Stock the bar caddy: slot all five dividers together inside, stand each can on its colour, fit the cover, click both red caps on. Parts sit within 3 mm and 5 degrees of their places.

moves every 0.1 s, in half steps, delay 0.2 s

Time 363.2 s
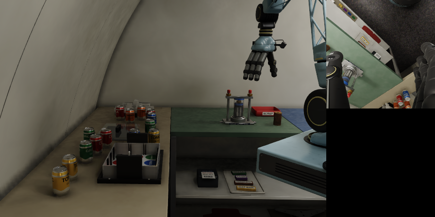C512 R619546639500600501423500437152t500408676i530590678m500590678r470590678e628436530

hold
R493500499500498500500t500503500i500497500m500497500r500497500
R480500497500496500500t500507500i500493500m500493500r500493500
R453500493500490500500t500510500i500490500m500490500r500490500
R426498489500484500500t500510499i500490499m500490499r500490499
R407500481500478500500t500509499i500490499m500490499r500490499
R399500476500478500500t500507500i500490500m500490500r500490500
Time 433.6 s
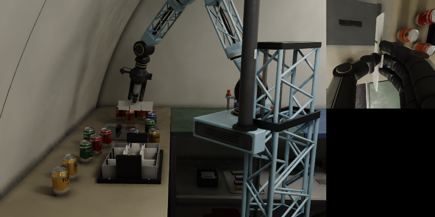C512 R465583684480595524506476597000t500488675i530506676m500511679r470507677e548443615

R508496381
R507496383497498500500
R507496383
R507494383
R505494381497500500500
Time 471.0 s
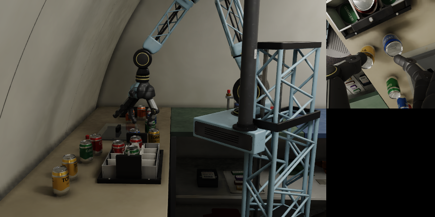C512 R478595615497600501413497549056t500459675i530623659m500538678r470620661e558439612

R519502618503522500500
R522502618501522501500r500503497
R520504614501522501500r500503497
R516504598501520499500r500503497
R513502571501514499500e499508528
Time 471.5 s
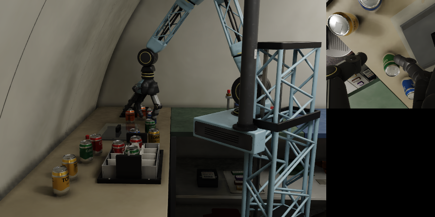C512 R483595645497600502424497565056t500459675i530622659m500538678r470618663e559440620

R506498541503508500500r500505496e502504520
Re503502509
R500500503r500506495
Rr500505496
Rr500504496
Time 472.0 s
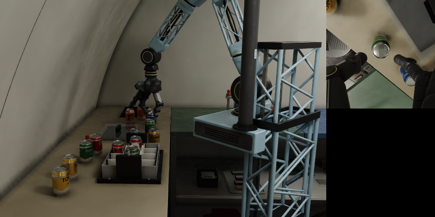C512 R485595662497600503432496573056t500459675i530622659m500539678r470619662e559441626

R500502500r500503497
R500510500
R499522501
R497538503
R496546501t500501501i500503497m500498500
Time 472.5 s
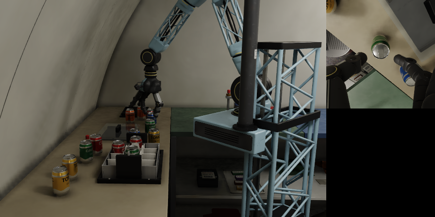C512 R485596661497600503432496573056t500459675i530622659m500539678r470624657e558441626

R499542501t500504501m500495500
R500526500t500508500m500491500
R501512499t500511500i500503497m500489500
R500504500t500512500m500489500
Rt500501500i500503497m500496499
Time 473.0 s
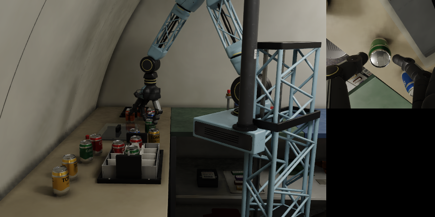C512 R485606662498600503432496573048t500463676i530622660m500534678r470624657e552445631

Rt500504498i500501499m500490497r500495504
Rt500508497i500497503m500484495r500493506
Rt500510497i500493505r500492506
Rt500511497i500492506m500484495r500492506
R500492500i500492506r500492506
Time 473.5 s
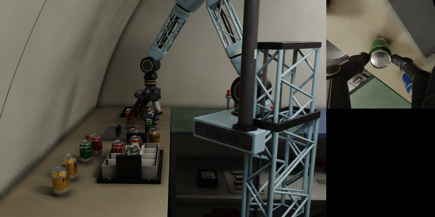C512 R485606662498600503432496573043t500465676i530619662m500531678r470620660e552445631

R499476499i500492505r500492505
R495452486i500494504r500492505
R488432462r500492505
R479422437i500496502r500492505
R473422420i500497502r500492504
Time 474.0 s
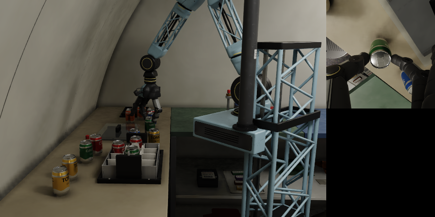C512 R484602661497600503432496573042t500465676i530607671m500531678r470608669e554443629

R469428413i500497502r500493504
R468430409i500497501r500494503
R465440406i500499500
R464456399i500499500
R463476395i500497501
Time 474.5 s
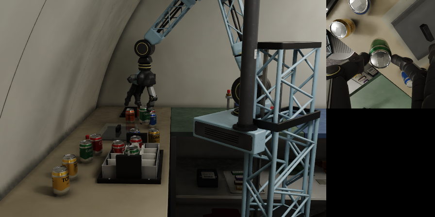C512 R478583642497600504432496573042t500465676i530602674m500531678r470597676e564437615

R460486392
R458490390i500496502
R460490389i500496502
R460492389
R460494389
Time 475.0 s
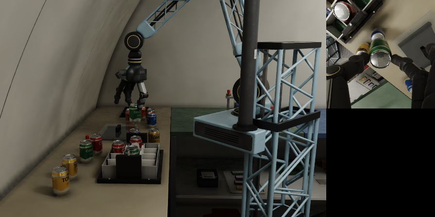C512 R468576615498600503432496573042t500465676i530598675m500531678r470595676e563437608

R464508396
R469526410
R477540436
R487544463
R495532486
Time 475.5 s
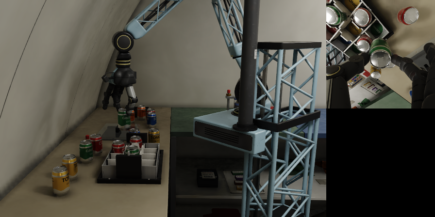C512 R459577588498600503432496573042t500465676i530595676m500531678r470595676e553440604

R501516499
R501502501
hold
hold
R499512501
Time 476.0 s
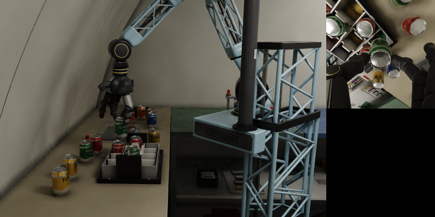C512 R457584583498600503432497573042t500465676i530595676m500531678r470595676e547442604

R497530503
R497556503
R499574501
R500576500
R500566500500500503500
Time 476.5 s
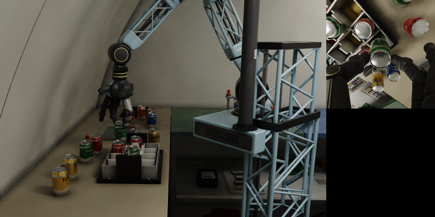C512 R457590584498600503432497573042t500465676i530595676m500531678r470595676e543444604

R501546501
R503528500t500508498m500488497
R500510500500500500500t500503499m500496499
Rt500499500m500501500
hold
